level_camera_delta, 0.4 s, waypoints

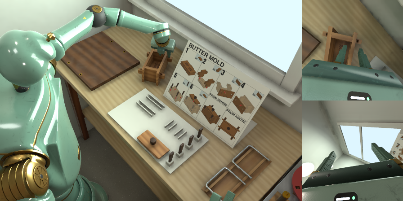R 182 696 285, 43 -61 67, 51 77 38, 110. L 76 967 1151, 13 92 36, 95 -1 -32, 36. Base. Camera 1079, 1 76 65, 100 -1 0

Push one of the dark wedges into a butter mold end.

R500500500 L493469433499508501500
